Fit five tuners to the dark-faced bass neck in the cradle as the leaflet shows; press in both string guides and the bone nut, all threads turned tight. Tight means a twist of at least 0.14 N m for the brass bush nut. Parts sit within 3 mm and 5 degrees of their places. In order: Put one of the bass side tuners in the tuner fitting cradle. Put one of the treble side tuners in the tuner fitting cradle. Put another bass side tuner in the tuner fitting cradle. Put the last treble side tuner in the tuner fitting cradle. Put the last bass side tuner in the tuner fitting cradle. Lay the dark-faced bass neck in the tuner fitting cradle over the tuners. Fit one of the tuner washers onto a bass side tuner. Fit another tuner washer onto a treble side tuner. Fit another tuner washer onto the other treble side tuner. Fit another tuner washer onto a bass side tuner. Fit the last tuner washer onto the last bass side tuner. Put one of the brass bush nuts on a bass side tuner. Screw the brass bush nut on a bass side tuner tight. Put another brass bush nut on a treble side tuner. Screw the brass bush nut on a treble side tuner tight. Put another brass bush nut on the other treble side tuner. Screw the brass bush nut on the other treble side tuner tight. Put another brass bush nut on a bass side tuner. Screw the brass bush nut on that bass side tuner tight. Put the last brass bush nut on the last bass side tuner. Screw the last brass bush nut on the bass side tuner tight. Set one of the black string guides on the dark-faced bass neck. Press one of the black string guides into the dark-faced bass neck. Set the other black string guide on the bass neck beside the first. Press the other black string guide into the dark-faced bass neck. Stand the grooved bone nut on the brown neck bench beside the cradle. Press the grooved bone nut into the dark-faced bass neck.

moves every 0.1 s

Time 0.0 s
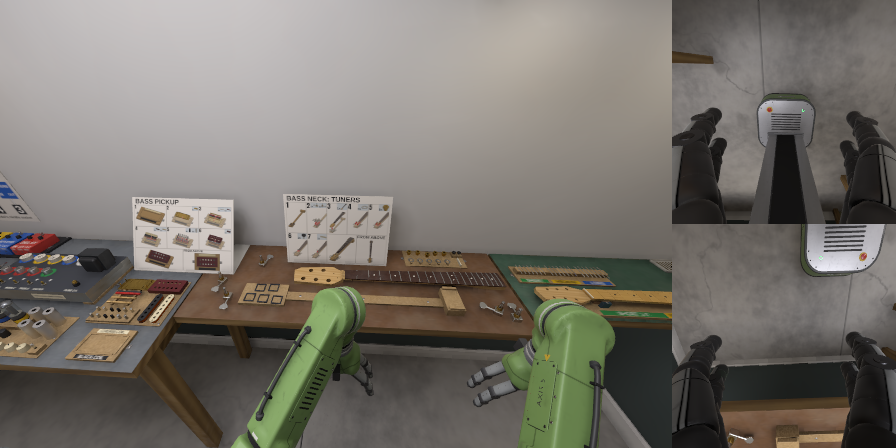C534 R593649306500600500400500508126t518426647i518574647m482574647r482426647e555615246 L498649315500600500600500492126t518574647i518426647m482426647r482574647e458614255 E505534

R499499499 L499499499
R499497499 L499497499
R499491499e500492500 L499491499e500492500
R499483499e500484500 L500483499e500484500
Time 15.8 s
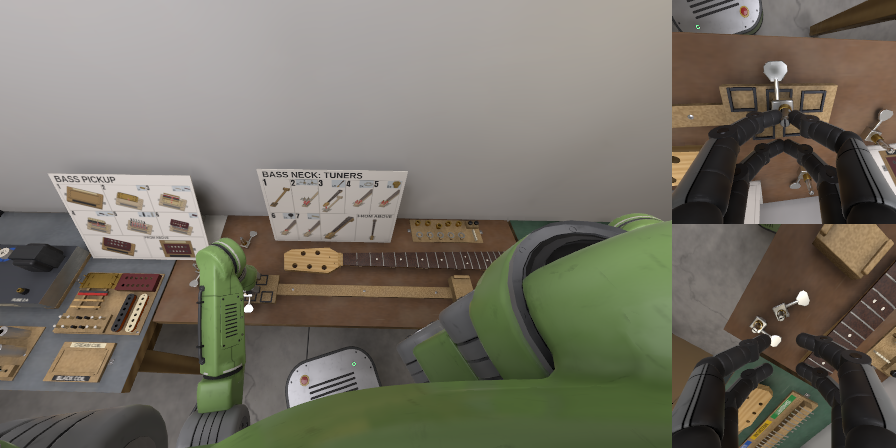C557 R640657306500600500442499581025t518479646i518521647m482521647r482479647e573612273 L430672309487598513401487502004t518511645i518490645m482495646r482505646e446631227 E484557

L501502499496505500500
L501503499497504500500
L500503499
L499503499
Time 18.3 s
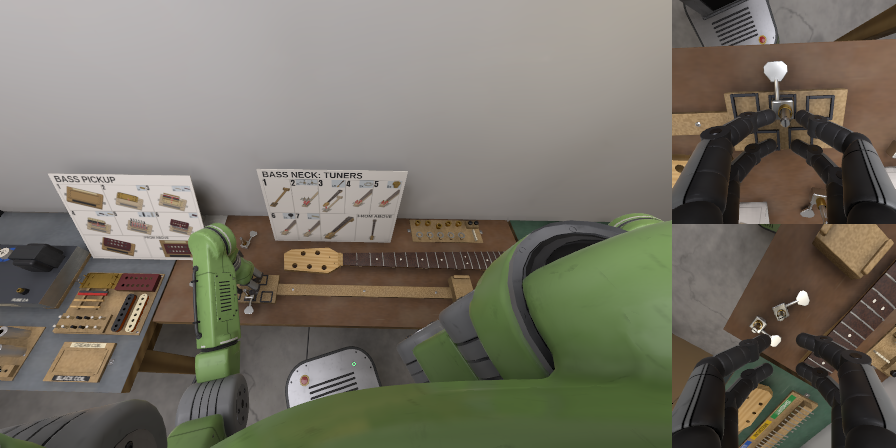C557 R640657307500600500442499581025t518479646i518521647m482521647r482479647e573612273 L429675310500600497400500508020t518519646i518483646m482484646r482517646e444628238 E484557

L497472505500494500500m500496500r500504500
L491468517501483500500
L486471530501471500500m500499500r500501500
L481477541501461500500m500499500r500501500
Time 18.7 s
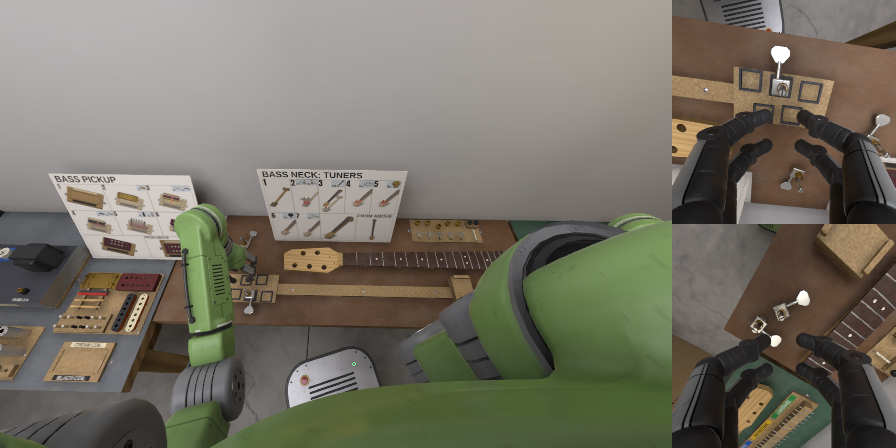C557 R640657307500600501442499581025t518479646i518521647m482521647r482479647e573612273 L426663318501600498401500484025t518521647i518479647m482480646r482520646e442623248 E484557

L479484546501455500500
L478489548501453500500
L477492548501453501500
L478495547501453502500
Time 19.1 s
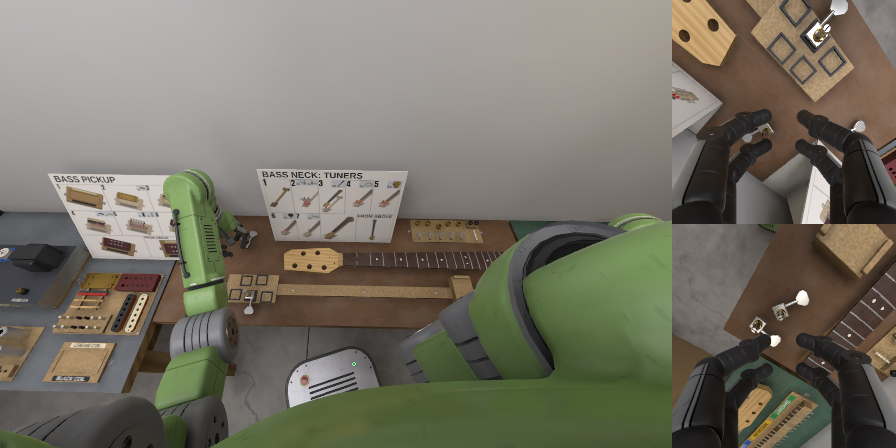C557 R640657306500600500442499581025t518479646i518521647m482521647r482479647e573612273 L418658338501600498433500426025t518521647i518479647m482479647r482521647e435620268 E484557

L481504542502458502500
L485520532502467501500
L490531520502479501500
L495531508502490501500
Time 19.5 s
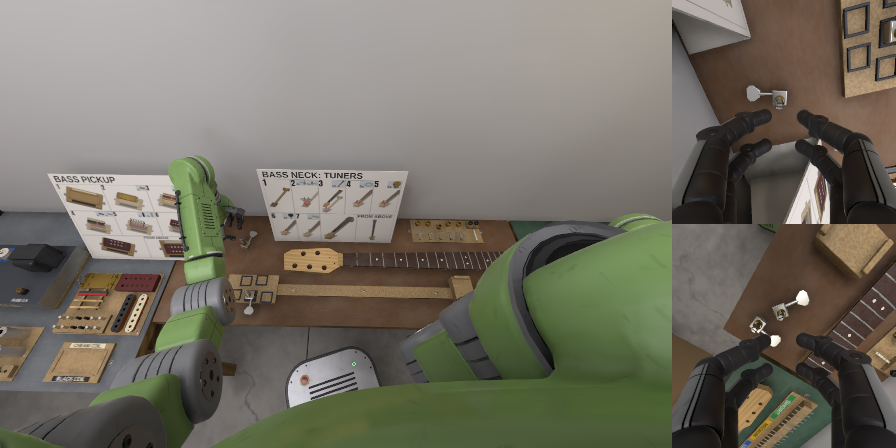C557 R640657306500600500442499581025t518479646i518521647m482521647r482479647e573612272 L411663351500600498473498404025t518521647i518479647m482479647r482521647e431620281 E484557

L499524501
L500512498
L500503497
L500500498
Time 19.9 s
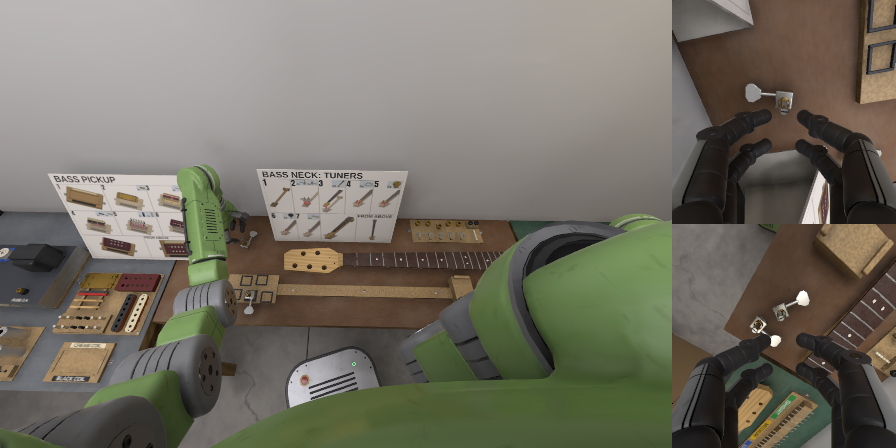C557 R640657306500600500442499581025t518479646i518521647m482521647r482479647e573612272 L411671353499600500478500402025t518521647i518479647m482479647r482521647e432622280 E484557

hold
L499503499500502499500t500495500i500505500m500504500r500496500
L498510500500505499500t500496498i500506498m500506498r500494498
L497515501500507500500t500499500i500501500m500501500r500499500
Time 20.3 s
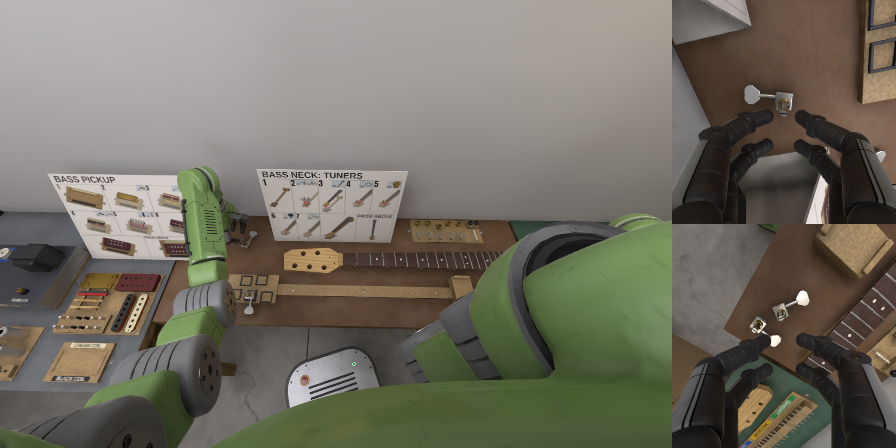C557 R640657306500600500442499581025t518479646i518521647m482521647r482479647e573612272 L411673353500600500475500403019t518517646i518482646m482482646r482518646e431622280 E484557

L498516500t500499500i500502500m500501500r500499500
L499514499501502500500t500493499i500509498m500508498r500492498
L499508498t500497500i500503500m500502500r500498500
Lt500496501i500504501m500503501r500497501
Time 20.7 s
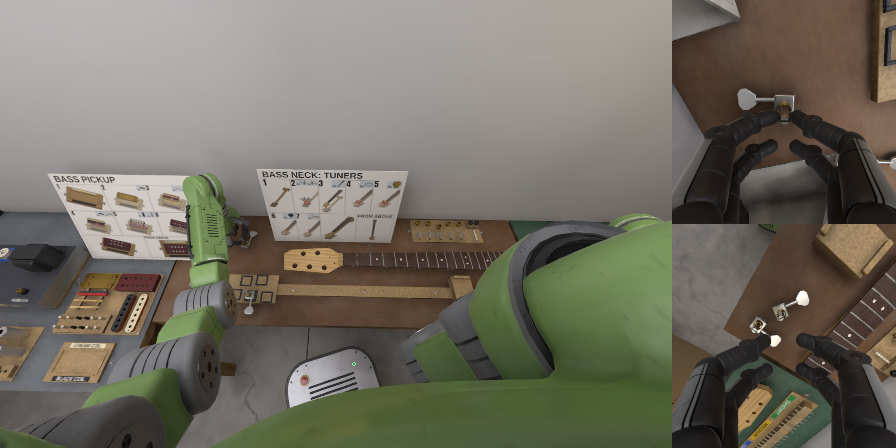C557 R640657306500600500442499581025t518479646i518521647m482521647r482479647e573612272 L410679354500600500471500404009t518513646i518488645m482487645r482513645e431623279 E484557

Lt500497501i500497501m500502501r500499501
L500500499m500503501r500497501
L500500499t500499500m500505500r500495500
Lm500504500
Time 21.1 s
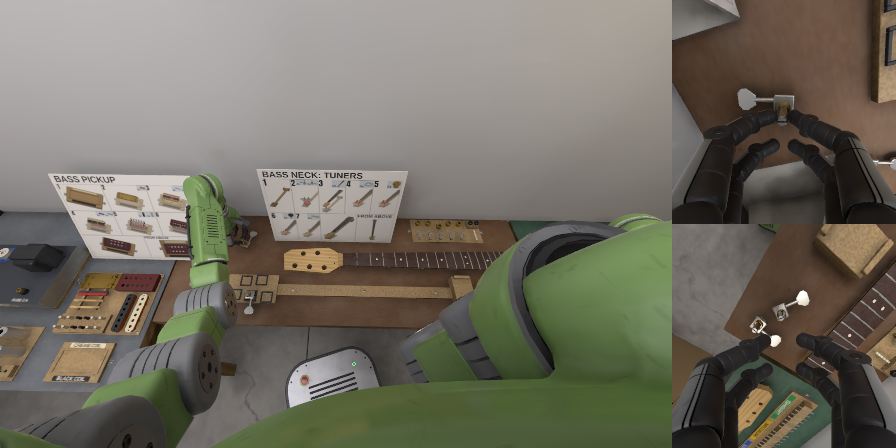C557 R640657306500600500442499581025t518479646i518521647m482521647r482479647e573612273 L410679354500600500471500404010t518511647i518485646m482489647r482512647e431623279 E484557

Lt500501500m500505500r500495500
Lm500505500r500495500
Lm500505500r500495500
Lt500492497i500509497m500508496r500492496
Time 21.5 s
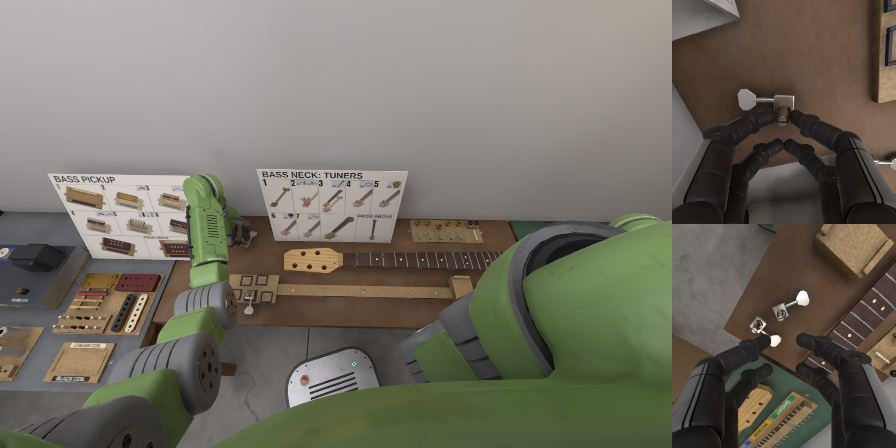C557 R640657306500600500442499581025t518479646i518521647m482521647r482479647e573612272 L410679354500600500471500404011t518512647i518485646m482493647r482507647e431623279 E484557

Lt500484493i500520491m500519489r500482489
Lt500499500i500499500m500502499r500498499
Lt500494497i500510496m500512495r500488495
Lt500487493i500521490m500522488r500477488
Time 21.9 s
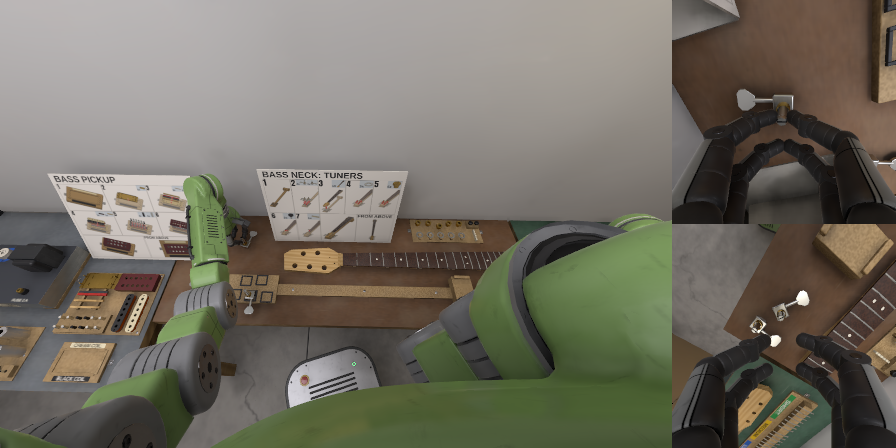C557 R640657306500600500442499581025t518479646i518521647m482521647r482479647e573612272 L410679354500600500471500404007t518509646i518486646m482494646r482506646e431623279 E484557

Lt500481490i500528486m500529483r500471483
hold
Lt500484491i500524487m500527484r500474484
Lt500490495i500516493m500518490r500482490
Lt500493497i500510496m500513494r500487494
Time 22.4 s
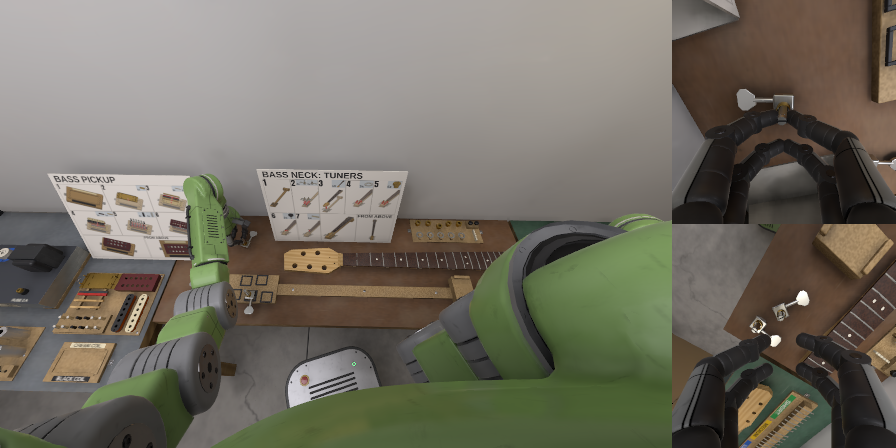C557 R640657306500600500442499581025t518479646i518521647m482521647r482479647e573612272 L410679354500600500471500404005t518509646i518488645m482495646r482505646e431623279 E484557

L499495499
L499485498
L500476495500499501500
L503475486499497502500t500491496i500512495m500515493r500485493
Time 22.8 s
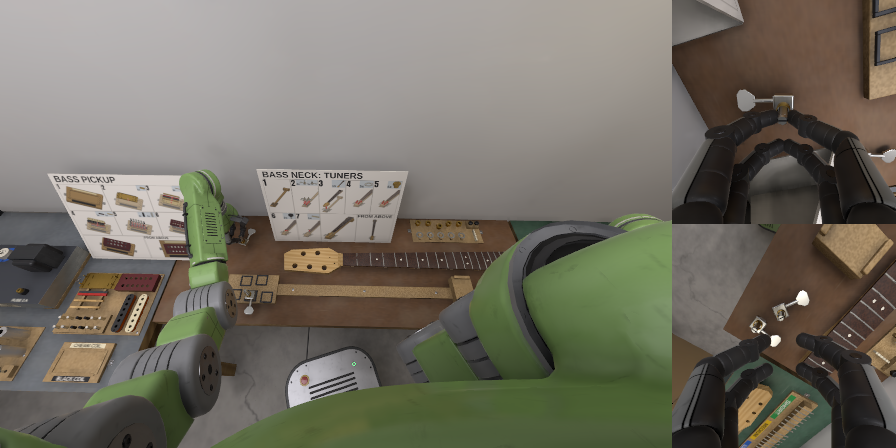C557 R640657306500600500442499581025t518479646i518521647m482521647r482479647e573612272 L410674353499600500471500404006t518509646i518487646m482495646r482506646e432623279 E484557

L507479475498494503500t500489495i500515494m500518491r500482491
L510487461496491504500t500487494i500518492m500521489r500479489
L513493451495489506500t500485493i500521490m500523487r500476487
L514495447494488506500t500484492i500523488m500526485r500474485
